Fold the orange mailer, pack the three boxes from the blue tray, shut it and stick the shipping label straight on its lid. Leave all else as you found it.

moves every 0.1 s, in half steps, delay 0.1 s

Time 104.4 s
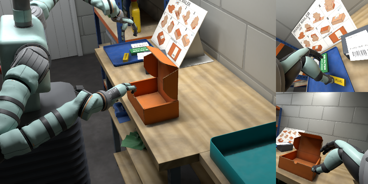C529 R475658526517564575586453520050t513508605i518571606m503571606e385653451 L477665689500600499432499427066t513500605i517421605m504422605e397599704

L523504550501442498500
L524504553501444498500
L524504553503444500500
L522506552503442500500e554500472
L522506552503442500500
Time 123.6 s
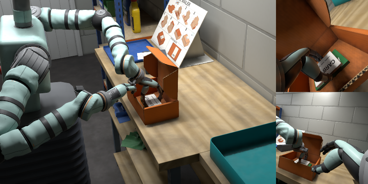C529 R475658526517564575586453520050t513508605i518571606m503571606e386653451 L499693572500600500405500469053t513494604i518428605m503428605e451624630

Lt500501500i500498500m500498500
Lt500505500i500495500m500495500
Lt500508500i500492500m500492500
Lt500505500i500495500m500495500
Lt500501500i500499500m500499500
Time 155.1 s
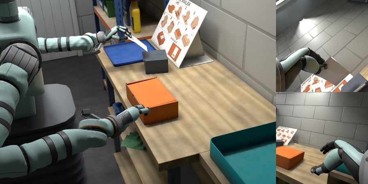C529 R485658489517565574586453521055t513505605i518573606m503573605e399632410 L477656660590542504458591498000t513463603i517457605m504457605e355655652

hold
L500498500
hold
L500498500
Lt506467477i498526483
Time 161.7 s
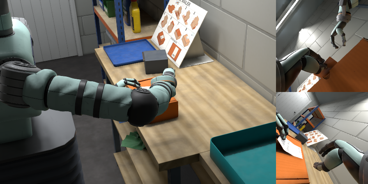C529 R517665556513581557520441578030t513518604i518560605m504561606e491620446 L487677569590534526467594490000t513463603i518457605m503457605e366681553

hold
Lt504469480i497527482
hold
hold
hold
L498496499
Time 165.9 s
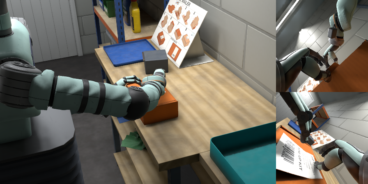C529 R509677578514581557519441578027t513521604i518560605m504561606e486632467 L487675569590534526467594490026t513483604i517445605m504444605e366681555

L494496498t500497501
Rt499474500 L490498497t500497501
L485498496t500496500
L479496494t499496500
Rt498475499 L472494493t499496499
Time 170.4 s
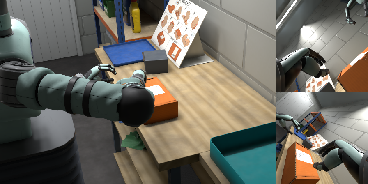C529 R490657538514581557520441578030t513518605i518560605m504561606e489609427 L460670587588541526461591489020t512477605i517445605m504444605e340673563

hold
R497496497
hold
hold
hold
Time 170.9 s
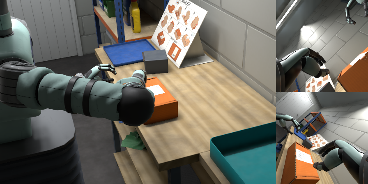C529 R490657538514581557520441578030t513518605i518560605m504561606e489609427 L460670587588541526461591489020t512477605i517445605m504444605e340673563

hold
hold
hold
hold
hold
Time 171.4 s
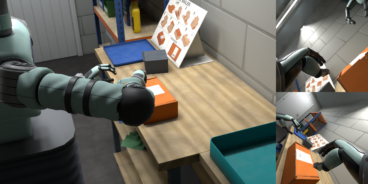C529 R490657538514581557520441578030t513518605i518560605m504561606e489609427 L460670587588541526461591489020t512477605i517445605m504444605e340673563

hold
hold
hold
hold
hold
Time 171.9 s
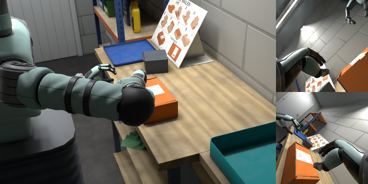C529 R490657538514581557520441578030t513518605i518560605m504561606e489609427 L460670587588541526461591489020t512477605i517445605m504444605e340673563

done
